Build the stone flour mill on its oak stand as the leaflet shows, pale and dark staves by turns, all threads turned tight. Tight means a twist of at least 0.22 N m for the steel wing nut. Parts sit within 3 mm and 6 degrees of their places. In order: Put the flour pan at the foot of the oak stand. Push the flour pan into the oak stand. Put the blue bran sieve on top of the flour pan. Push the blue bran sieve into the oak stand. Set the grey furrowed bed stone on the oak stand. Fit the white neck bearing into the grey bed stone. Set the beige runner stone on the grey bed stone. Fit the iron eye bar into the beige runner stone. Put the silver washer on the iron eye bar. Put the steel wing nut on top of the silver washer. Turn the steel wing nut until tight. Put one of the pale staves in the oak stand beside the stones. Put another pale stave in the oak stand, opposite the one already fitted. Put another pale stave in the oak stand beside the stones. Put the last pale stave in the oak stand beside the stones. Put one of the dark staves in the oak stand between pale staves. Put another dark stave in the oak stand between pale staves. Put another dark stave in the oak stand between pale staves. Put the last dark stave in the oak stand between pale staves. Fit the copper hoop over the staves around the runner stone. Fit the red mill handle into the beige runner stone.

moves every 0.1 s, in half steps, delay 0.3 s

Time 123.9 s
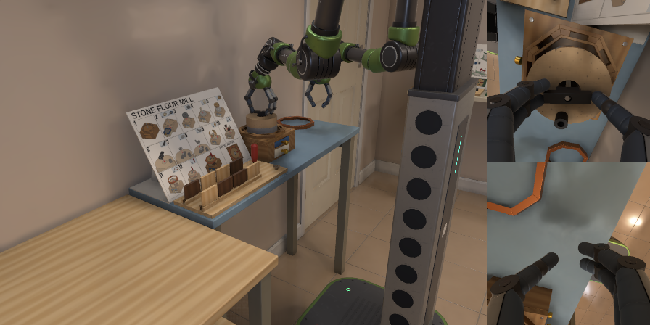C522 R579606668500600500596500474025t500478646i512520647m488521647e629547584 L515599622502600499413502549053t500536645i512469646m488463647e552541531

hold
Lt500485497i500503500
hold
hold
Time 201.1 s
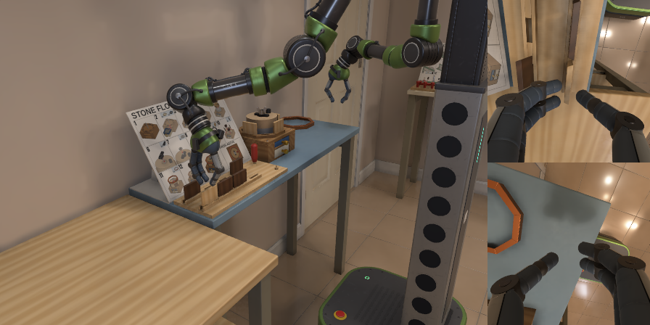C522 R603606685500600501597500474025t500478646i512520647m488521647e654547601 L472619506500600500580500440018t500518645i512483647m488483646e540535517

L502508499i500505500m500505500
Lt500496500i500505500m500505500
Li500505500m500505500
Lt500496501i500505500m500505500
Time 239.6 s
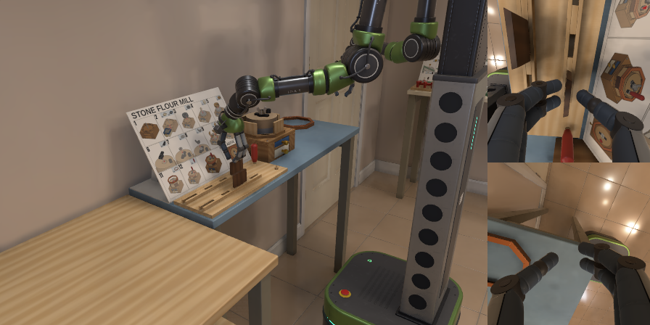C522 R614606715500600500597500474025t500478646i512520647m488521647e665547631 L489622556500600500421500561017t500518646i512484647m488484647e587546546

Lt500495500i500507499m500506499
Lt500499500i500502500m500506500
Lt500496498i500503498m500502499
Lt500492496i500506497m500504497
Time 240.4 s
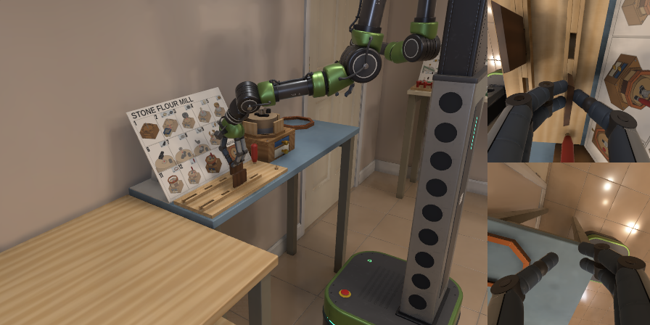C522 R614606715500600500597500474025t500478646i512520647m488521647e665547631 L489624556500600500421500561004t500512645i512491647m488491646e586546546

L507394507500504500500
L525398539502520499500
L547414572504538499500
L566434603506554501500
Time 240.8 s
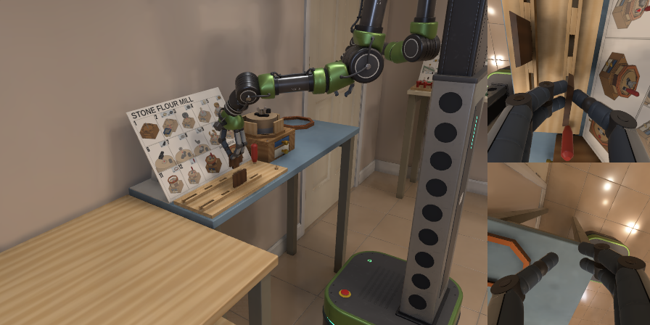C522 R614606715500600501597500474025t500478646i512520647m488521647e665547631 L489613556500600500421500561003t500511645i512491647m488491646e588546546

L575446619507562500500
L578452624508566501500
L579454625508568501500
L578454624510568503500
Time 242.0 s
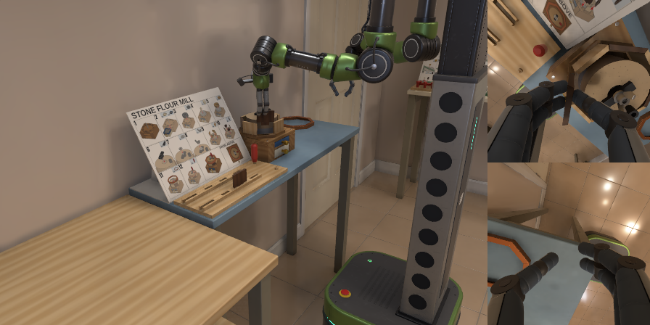C522 R614606715500600500597500474025t500478646i512520647m488521647e665547631 L515594600500600508487492599003t500511645i512491647m488490646e597547546

L499514498502498499500
L497528500502494496500
L497540502
L499544506
L499538506500498500500
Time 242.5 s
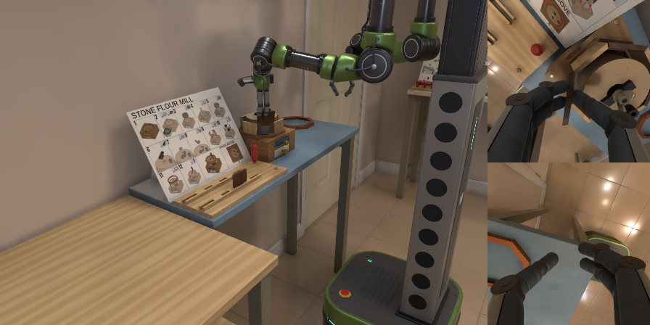C522 R614606715500600500597500474025t500478646i512520647m488521647e665547631 L515595600501600509487492599003t500511645i512491647m488490646e597547547

L501528504
L501520502
L503514500
hold
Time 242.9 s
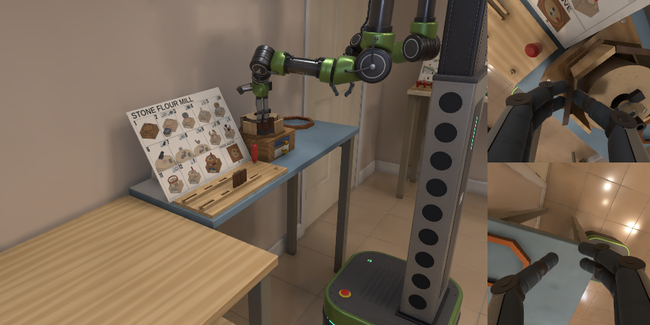C522 R614606715500600500597500474025t500478646i512520647m488521647e665547631 L514602601502600509485491598003t500511645i512491647m488490646e596547547

L502504499
hold
hold
hold
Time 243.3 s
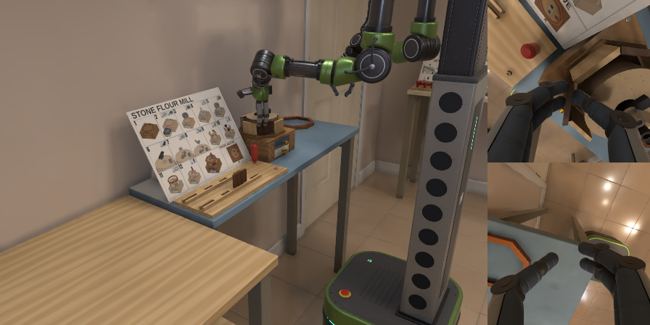C522 R614606715500600500597500474025t500478646i512520647m488521647e665547631 L514604601502600509484491598003t500511645i512491647m488491646e596547547

hold
Lt500496498i500504498m500504498
L502498496t500499500i500501500m500501500
L501498494t500501500i500499500m500498500
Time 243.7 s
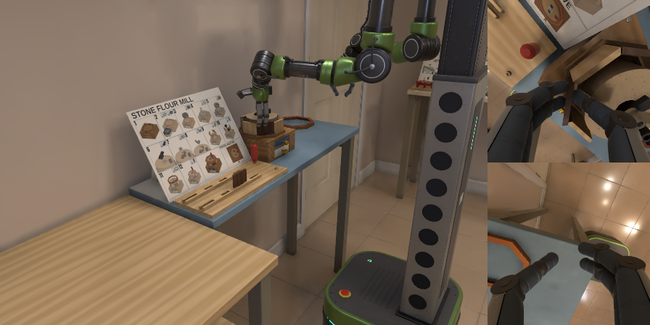C522 R614606715500600500597500474025t500478646i512520647m488521647e665547631 L514604601502600509484491598003t500511645i512491647m488491646e596547547

Lt500503500i500497500m500497500
L500494497m500497500
L500490500
L496484505i500497500m500498500
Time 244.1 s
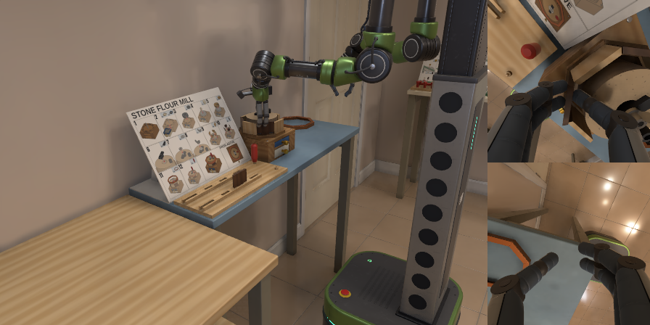C522 R614606715500600500597500474025t500478646i512520647m488521647e665547631 L514604601502600509484491598007t500513645i512489647m488489647e596547547

L493478507
L489460498500496500500
L485450476499490498500t500503500i500496500m500496500
L474464433496478498500
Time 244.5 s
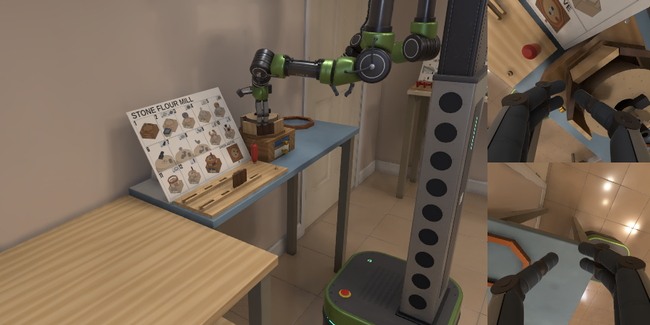C522 R614606715500600500597500474025t500478646i512520647m488521647e665547631 L514602601502600509484491598012t500515645i512487647m488486647e596547547

L464494388496466498500t500503500
L457520354493456497500
L455532340494452499500
L454536339492452499500
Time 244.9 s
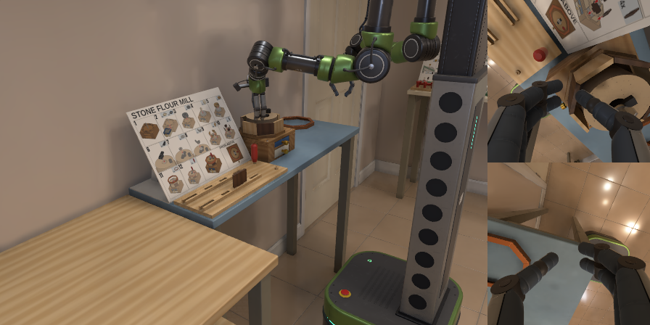C522 R614606715500600500597500474025t500478646i512520647m488521647e665547631 L510597593502600508475493596018t500518645i512483647m488483647e596547547

L454536339493452500500
L453536337493452500500
L453536337493450500500
L454536339493450500500
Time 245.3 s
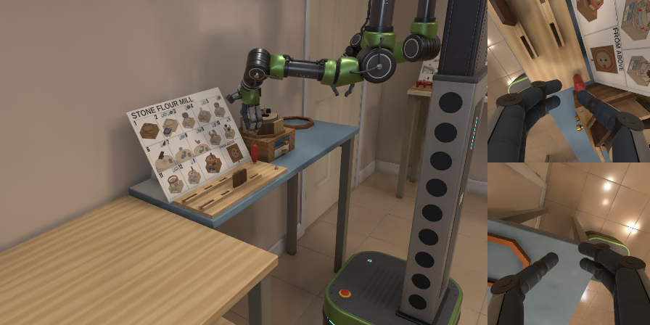C522 R614606715500600500597500474025t500478646i512520647m488521647e665547631 L502602568501600505450496587019t500519645i512483647m488482647e596547547

L456538345491452501500
L467546378493464500500
L478552417494476502500
L490542458
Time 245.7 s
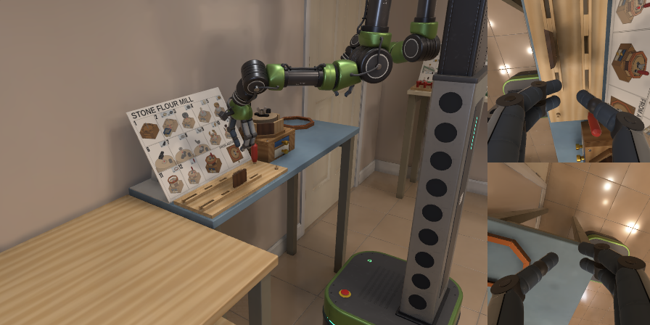C522 R614606715500600500597500474025t500478646i512520647m488521647e665547631 L494608542501600503428498569019t500519645i512483647m488482647e591546545

hold
L501508494498498501500
hold
hold
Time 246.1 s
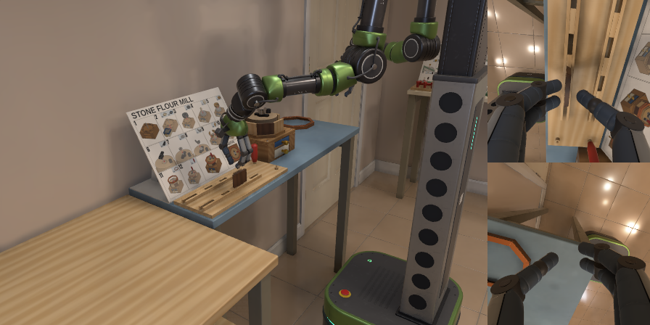C522 R614606715500600501597500474025t500478646i512520647m488521647e665547631 L491615531500600501421500562019t500519645i512483647m488482647e587546544

L502498499
L502508499
L501526502
L504542502
L503550500500498500500
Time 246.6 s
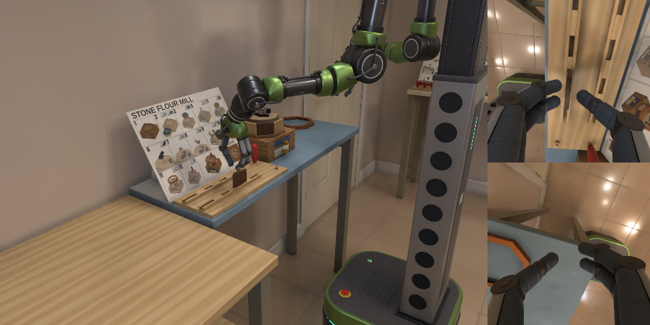C522 R614606715500600501597500474025t500478646i512520647m488521647e665547631 L491615531500600500421500561019t500519645i512483647m488482647e587546544

L503540500t500496500i500506500m500505500
L502524499
Lt500496500i500506500m500505500
Lt500496501i500506500m500505500
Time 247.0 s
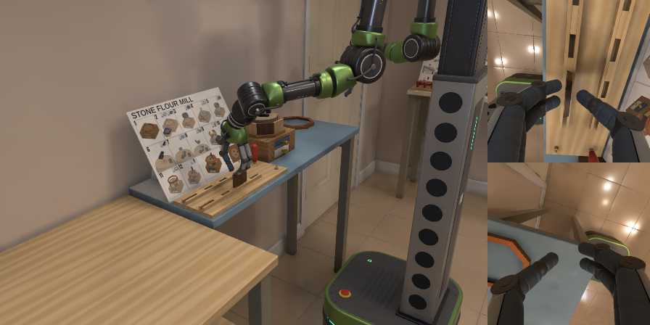C522 R614606715500600501597500474025t500478646i512520647m488521647e665547631 L492622531500600500421500561019t500519645i512483647m488482647e586546543

Lt500496501i500506500m500505500
Lt500495500i500506500m500505500
Lt500499499i500501499m500506499
Lt500495498i500504498m500503499
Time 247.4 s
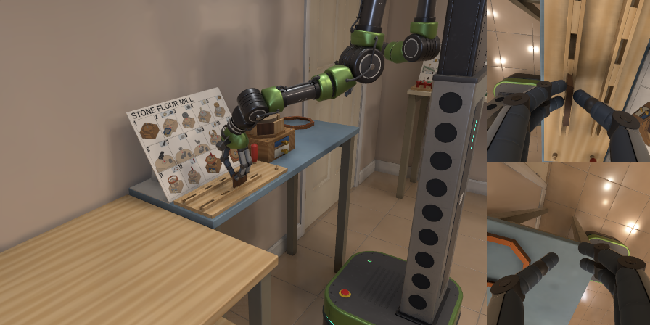C522 R614606715500600501597500474025t500478646i512520647m488521647e665547631 L492624531500600500420500561007t500513646i512490647m488489647e586546543

Lt500491496i500507496m500505497
Lt500488495i500509496m500506497
L500484500
L500456500m500507497
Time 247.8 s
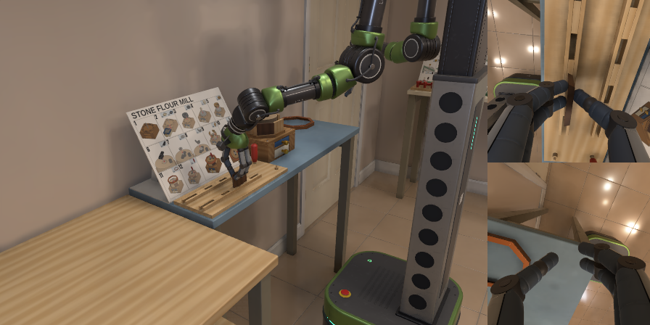C522 R614606715500600501597500474025t500478646i512520647m488521647e665547631 L492624531500600500420500561005t500513646i512491647m488491647e586546543

L501422502500504500500
L505392504500508500500
L518388514500532500500
L535402532500570500500
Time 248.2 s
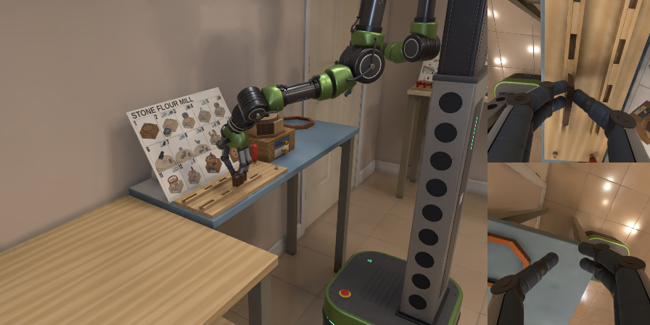C522 R614606715500600501597500474025t500478646i512520647m488521647e665547631 L491621531500600500421500561003t500512645i512492647m488491647e587546544

L549424548498606501500
L559438559498630501500
L564444565496638505500
L568444567495640511500
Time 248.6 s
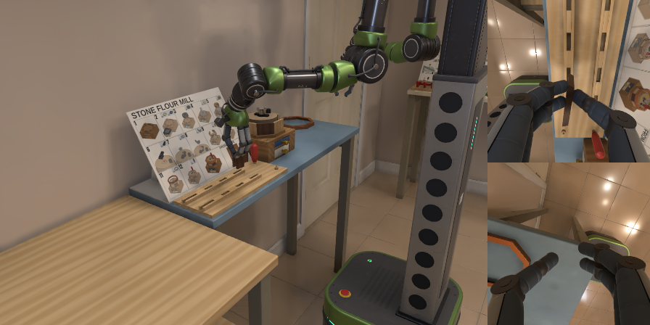C522 R614606715500600501597500474025t500478646i512520647m488521647e665547631 L494604534500600500436500577003t500512645i512492647m488491647e589546544

L571446572490636527500
L576448576484630546500
L576456579478626559500
L571462575474624560500
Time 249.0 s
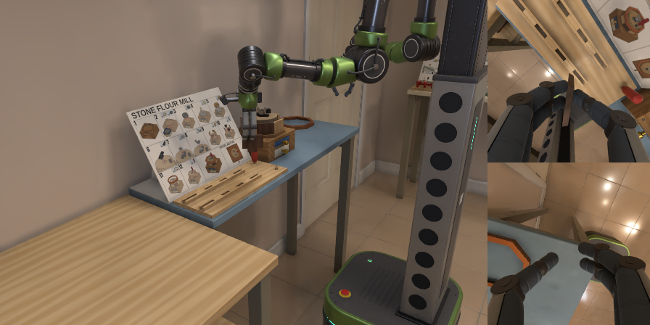C522 R614606715500600501597500474025t500478646i512520647m488521647e665547631 L504595544494600498506502600003t500512645i512492647m488491647e592546546

L561472569467624553500
L551480565460626548500
L543488560455626540500
L539494558453626534500
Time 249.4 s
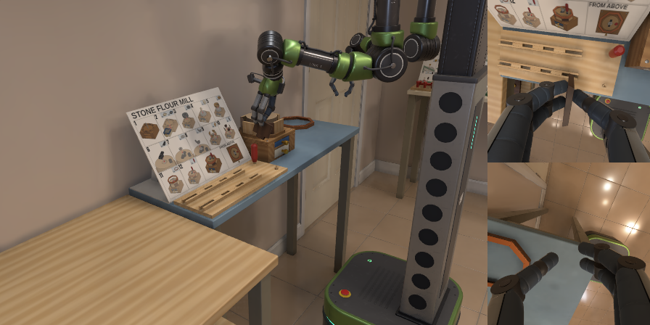C522 R614606715500600501597500474025t500478646i512520647m488521647e665547631 L515587557462593500566526571003t500512645i512492647m488491647e611545547

L535496556448626527500
L534498554446626521500
L532498556444626515500
L532498558443624509500
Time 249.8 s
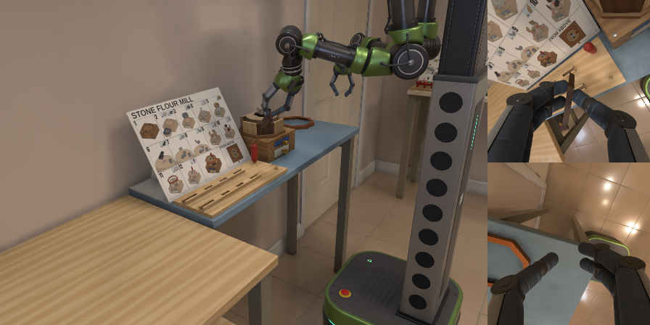C522 R614606715500600500597500474025t500478646i512520647m488521647e665547631 L521585567446583511584554504003t500511645i512492647m488491647e620543540

L531498561439624504500
L532498566438626500500
L534498572438626495500t500490496m500508496
L537498577437626488500
